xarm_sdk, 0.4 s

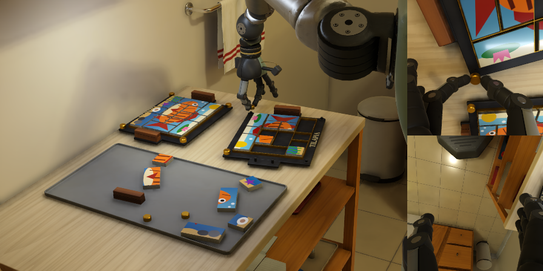R 405 72 1057, 0 0 -100, 0 100 0, 126, tips 0 -75 145, 23 74 147, 0 74 147, -23 74 147. L 576 521 898, -1 0 -100, -90 43 1, 14, tips 0 17 145, 23 -89 140, 0 -15 146, -23 -87 140. Base. Camera -1057 202 1632, 86 25 -45, 25 -97 -6
right.set_servo_cartesian([404.6, 72.2, 1056.7, -179.8, -0.1, -180.0])
right.set_gripper_position(850)
right.move_thumb(0.0, -75.3, 145.1)
right.move_index(23.0, 73.6, 146.7)
right.move_middle(0.0, 73.6, 146.7)
right.move_ring(-23.0, 73.6, 146.7)
left.set_servo_cartesian([576.2, 520.7, 898.1, 179.7, -0.1, -115.7])
left.set_gripper_position(97)
left.move_thumb(0.0, 17.4, 144.6)
left.move_index(23.0, -88.8, 139.8)
left.move_middle(0.0, -14.7, 145.9)
left.move_ring(-23.0, -87.0, 140.4)
base.move(0.0, 0.0, 0.0)

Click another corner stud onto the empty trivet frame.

right.set_servo_cartesian([404.5, 72.2, 1056.7, -179.9, -0.1, -180.0])
left.set_servo_cartesian([576.9, 522.2, 898.4, 179.7, -0.1, -115.7])
left.set_gripper_position(2)
left.move_thumb(0.0, 14.4, 143.8)
left.move_index(23.0, -88.4, 140.0)
left.move_middle(0.0, -10.0, 144.4)
left.move_ring(-23.0, -87.0, 140.5)
